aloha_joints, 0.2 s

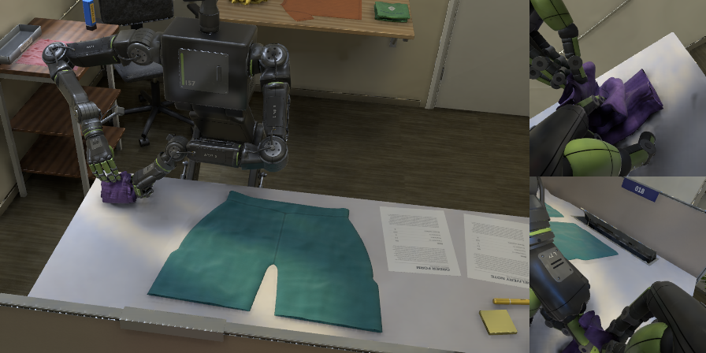R joints -10 77 -16 131 -124 26 -151, 370 -221 830, 9 36 -93, 89 38 24, 1, tips 17 38 125, 22 54 127, 6 54 127, -13 48 122, -27 49 110. L joints 56 13 -88 101 43 -54 21, 352 -132 750, 2 -2 -100, -32 95 -3, 19, tips 59 -51 111, 26 -138 103, 6 -33 82, -8 -30 78, -19 -32 72. Torso joints 368. Base. Camera 1849 489 2027, -79 -13 -60, -19 98 4
[0.981, 0.221, -1.543, 1.767, 0.750, -0.944, 0.363, 0.20, 0.059, -0.051, 0.111, 0.026, -0.138, 0.103, 0.006, -0.033, 0.082, -0.008, -0.030, 0.078, -0.019, -0.032, 0.072, -0.174, 1.345, -0.282, 2.278, -2.165, 0.461, -2.633, 0.02, 0.017, 0.038, 0.125, 0.022, 0.054, 0.127, 0.006, 0.054, 0.127, -0.013, 0.048, 0.122, -0.027, 0.049, 0.110, 0.368, 0.000, 0.000, 0.000]

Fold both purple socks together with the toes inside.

[0.981, 0.221, -1.543, 1.767, 0.750, -0.944, 0.364, 0.20, 0.059, -0.052, 0.111, 0.026, -0.138, 0.103, 0.006, -0.033, 0.083, -0.009, -0.030, 0.078, -0.017, -0.032, 0.073, -0.353, 1.401, -0.185, 2.288, -2.218, 0.327, -2.648, 0.00, 0.023, 0.089, 0.091, 0.018, 0.022, 0.109, 0.005, 0.037, 0.117, -0.012, 0.047, 0.121, -0.027, 0.049, 0.110, 0.368, 0.000, 0.000, 0.000]
